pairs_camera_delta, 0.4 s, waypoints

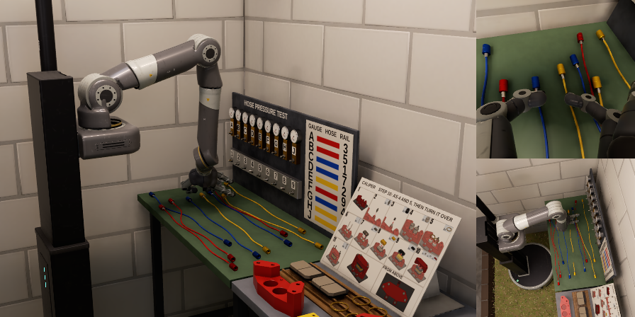R -151 132 2536, -12 51 85, 99 -5 16, 28, tips 0 -27 158, 30 125 157, 0 25 160, -30 125 157. Base. Camera 830, -1 -97 -26

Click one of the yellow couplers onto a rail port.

position x=+86 y=+5 z=+19 rotation rx=+0.9 ry=+5.5 rz=-4.3 grip=-1 thumb thumb_x=+0 thumb_y=+0 thumb_z=+0 index index_x=+0 index_y=+0 index_z=+0 middle middle_x=+0 middle_y=+0 middle_z=+0 ring ring_x=+0 ring_y=+0 ring_z=+0 | base forward=+0 left=+0 turn_left=+0.0
